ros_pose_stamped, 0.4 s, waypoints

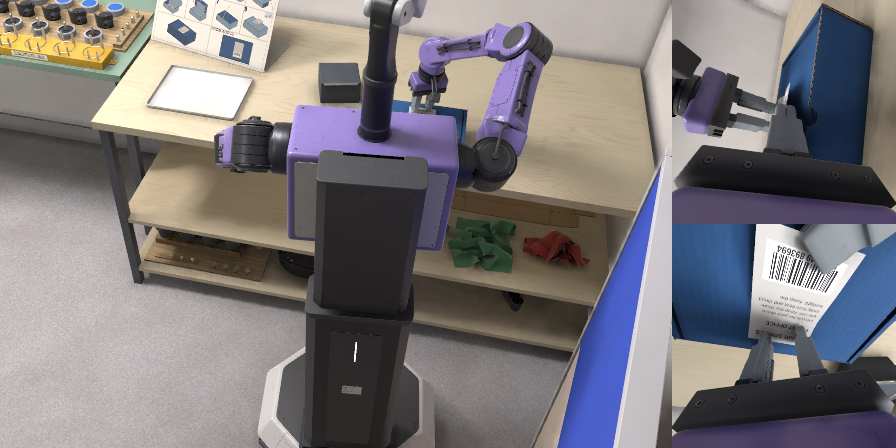R 595 -137 834, 20 7 -98, -33 94 0, 30. L 497 -124 835, 75 -65 -16, -19 2 -98, 0. Base. Camera -1141 27 2081, 71 2 -71, 7 -100 4
right_pose: {position: {x: 0.5952, y: -0.1373, z: 0.8341}, orientation: {x: -0.166, y: 0.980, z: 0.017, w: 0.106}}
right_gripper: {position: 0.0301}
left_pose: {position: {x: 0.4974, y: -0.1238, z: 0.8353}, orientation: {x: -0.353, y: 0.674, z: -0.604, w: 0.236}}
left_gripper: {position: 0.0003}
base: {forward: 0.0000, left: 0.0000, turn_left: 0.000}

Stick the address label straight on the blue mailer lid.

right_pose: {position: {x: 0.5953, y: -0.1374, z: 0.8273}, orientation: {x: -0.166, y: 0.981, z: 0.018, w: 0.104}}
right_gripper: {position: 0.0300}
left_pose: {position: {x: 0.4854, y: -0.1229, z: 0.8377}, orientation: {x: -0.354, y: 0.674, z: -0.605, w: 0.235}}
left_gripper: {position: 0.0143}
base: {forward: 0.0001, left: 0.0000, turn_left: 0.000}
